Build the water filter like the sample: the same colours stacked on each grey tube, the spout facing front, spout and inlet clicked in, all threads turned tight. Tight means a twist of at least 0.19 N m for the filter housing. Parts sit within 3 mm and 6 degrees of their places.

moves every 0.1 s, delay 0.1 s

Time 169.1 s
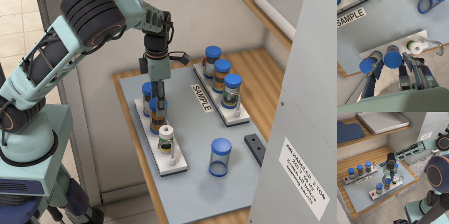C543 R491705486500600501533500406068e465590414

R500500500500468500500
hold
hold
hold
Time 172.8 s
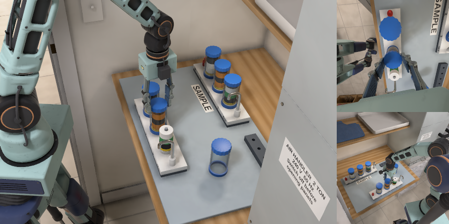C543 R491706485500600500592500538056e441575445

R500501500500556500500e497500505
R499501500500556500500
R499501500500556500500
R499501500500552500500
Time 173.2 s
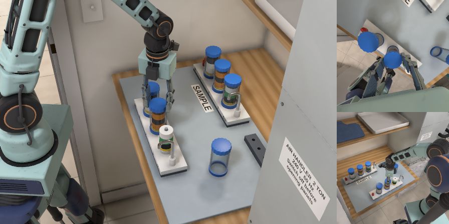C543 R491706485500600500590500457056e439575448

R499501500500532500500
hold
R500501500500502500500
hold
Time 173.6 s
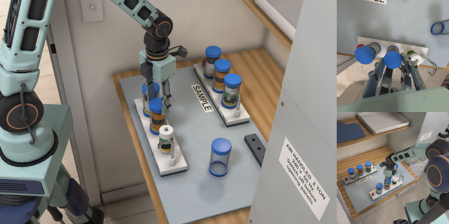C543 R491706485500600500567500426056e438575450

hold
R499501500500499500512
hold
hold
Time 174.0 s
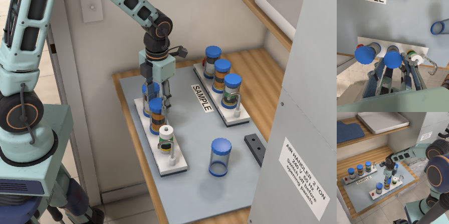C543 R491706485500600500567500425061e438575450

hold
R501500500500496500500
R501500500499477500500
R500499500499456500500
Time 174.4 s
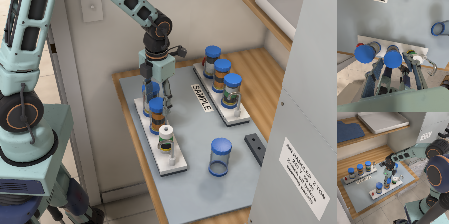C543 R491706485500600500572500430068e438575450

R500499500500447500500
R500500500500444500500
R500500500500445500500
R500500500500445501500
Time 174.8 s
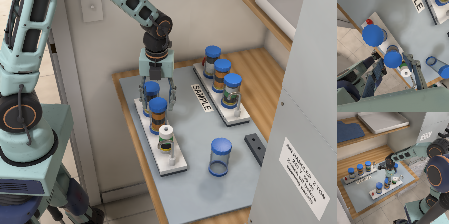C543 R491706485500600500600500502068e440575447

R500500499500444501500
R500500500500445500500e507501490
R500500500500445500500
R500501500500445500500
